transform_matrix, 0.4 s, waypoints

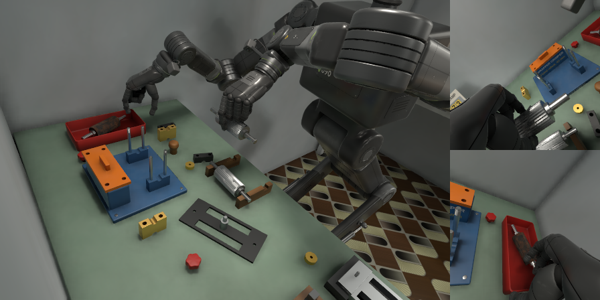R 541 -288 94, 6 4 -100, 94 -33 4, 34, tips 15 13 124, 15 81 126, 6 43 74, -10 40 66, -21 39 60. L 384 -22 183, 10 7 -99, -98 -16 -11, 19, tips 15 -22 124, 14 -70 125, 7 -44 63, -10 -41 57, -22 -41 52. Base. Camera 725 467 544, -45 -66 -60, -87 47 14
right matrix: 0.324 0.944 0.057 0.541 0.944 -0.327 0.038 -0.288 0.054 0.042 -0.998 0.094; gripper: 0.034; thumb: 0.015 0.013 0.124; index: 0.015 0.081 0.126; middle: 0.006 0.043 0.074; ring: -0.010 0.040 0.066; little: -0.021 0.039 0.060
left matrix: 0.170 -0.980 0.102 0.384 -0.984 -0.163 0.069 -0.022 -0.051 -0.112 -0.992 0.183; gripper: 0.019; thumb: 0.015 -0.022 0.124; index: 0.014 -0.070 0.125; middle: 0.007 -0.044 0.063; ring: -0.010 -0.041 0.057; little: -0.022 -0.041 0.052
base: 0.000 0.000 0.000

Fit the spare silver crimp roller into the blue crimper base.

right matrix: 0.028 1.000 0.014 0.496 0.992 -0.029 0.119 -0.267 0.119 0.010 -0.993 0.087; gripper: 0.035; thumb: 0.015 0.012 0.124
left matrix: 0.168 -0.984 0.049 0.475 -0.984 -0.165 0.059 -0.060 -0.050 -0.059 -0.997 0.207; gripper: 0.004; thumb: 0.017 -0.052 0.115; index: 0.019 -0.042 0.116; middle: 0.007 -0.045 0.063; ring: -0.011 -0.042 0.056; little: -0.022 -0.042 0.051
